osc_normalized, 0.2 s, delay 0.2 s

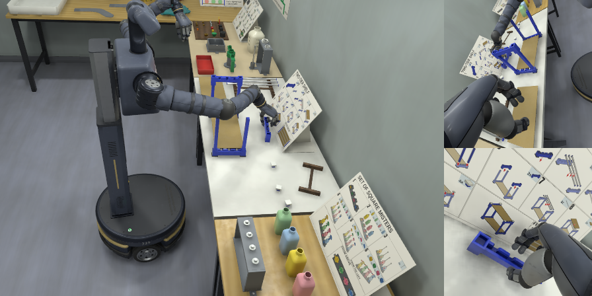R 708 -60 65, 0 0 -100, 96 -27 0, 32, tips 15 23 124, 24 70 126, 6 70 125, -10 40 66, -21 39 60. L 329 470 338, 0 0 -100, -42 91 -1, 28, tips 15 -26 124, 23 -68 125, 7 -68 126, -10 -40 66, -21 -39 60. Base. Camera -43 -1562 1222, 25 73 -63, 96 -26 8

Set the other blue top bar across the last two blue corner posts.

[0.001, -0.001, -0.053, 0.000, 0.000, 0.000, 0.34, 0.000, 0.000, 0.000, 0.000, 0.000, 0.000, 0.000, 0.000, 0.000, 0.000, 0.000, 0.000, 0.000, 0.000, 0.000, 0.000, 0.000, 0.000, 0.000, 0.000, 0.000, 0.43, 0.000, 0.000, 0.000, 0.000, 0.000, 0.000, 0.000, 0.000, 0.000, 0.000, 0.000, 0.000, 0.000, 0.000, 0.000, 0.000, 0.000, 0.000]
